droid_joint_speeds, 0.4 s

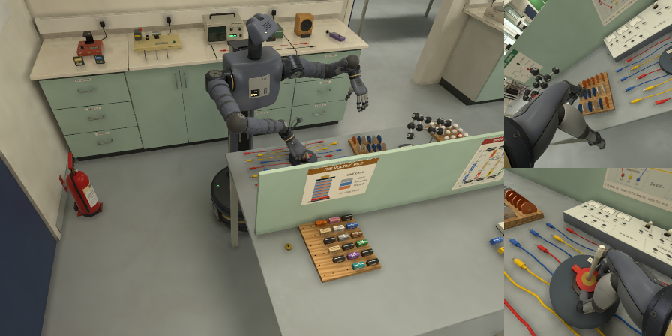R joints 87 7 -118 110 -153 60 -45, 440 127 21, -3 43 -90, 100 7 0, 32, tips 17 15 108, 16 79 109, 7 45 65, -10 42 58, -21 41 52. L joints -30 63 64 128 79 -92 13, 357 461 226, 0 0 -100, -100 0 0, 96, tips 15 12 123, 21 -106 124, 4 -106 125, -13 -107 122, -28 -104 102. Torso joints 711. Base. Camera 1514 -734 1238, -64 33 -70, 43 90 3

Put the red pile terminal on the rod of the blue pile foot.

[0.01, -0.01, 0.00, -0.01, 0.01, 0.00, -0.01, 0.54, -0.010, -0.016, 0.019, 0.000, 0.015, 0.020, 0.000, -0.002, 0.018, 0.001, -0.002, 0.013, -0.002, 0.000, 0.006, 0.00, 0.00, -0.01, -0.01, 0.00, 0.01, -0.01, 0.00, 0.000, 0.000, 0.000, 0.000, 0.000, 0.000, 0.000, 0.000, 0.000, 0.000, 0.000, 0.000, 0.000, 0.000, 0.000, -0.001, 0.000, 0.000, 0.000]
